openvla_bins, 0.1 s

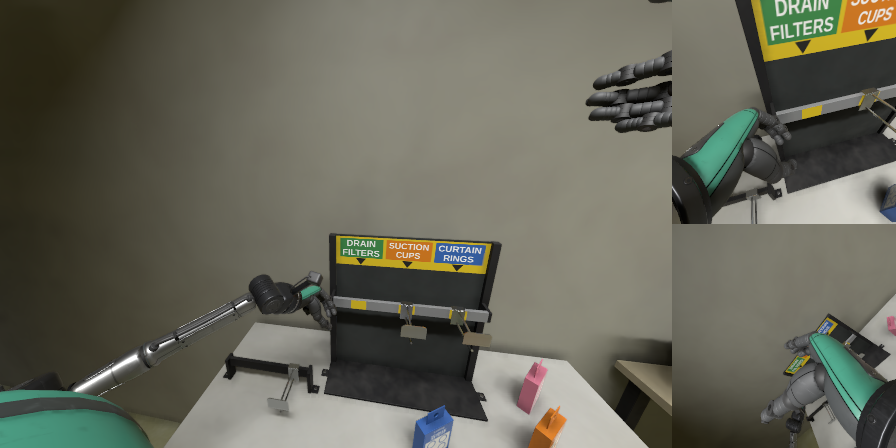R 254 -149 191, -78 -17 60, 60 8 80, 96, tips 15 -12 123, 21 106 124, 4 106 125, -13 107 122, -28 104 102. L -18 253 602, 52 81 27, -10 38 -92, 31, tips 15 -24 124, 24 -70 126, 6 -70 126, -10 -40 66, -22 -40 58. Base. Head 30 16. Camera 696, 0 -96 -28

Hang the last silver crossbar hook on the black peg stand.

128 128 128 128 128 128 255 128 128 128 128 128 128 128 128 128 128 128 128 128 128 128 114 138 133 127 129 129 82 128 128 128 128 128 128 128 128 128 128 128 128 128 128 128 128 128 128 128 128
